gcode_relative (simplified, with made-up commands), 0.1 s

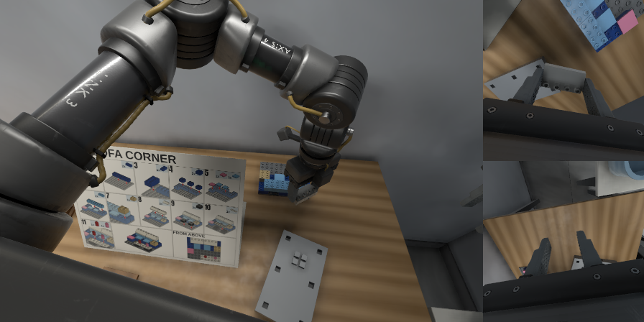R 419 -359 242, 0 0 -100, -97 -22 0, 42. L 448 -52 152, -5 -3 -100, 69 -72 -1, 63. Base. Head 15 52. Camera 123 20 646, 59 16 -79, 26 -97 0

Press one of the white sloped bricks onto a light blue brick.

T2 G91 G1 X17.0 Y2.1 Z-9.7 A-0.2 B0.7 C-7.3 S52.7
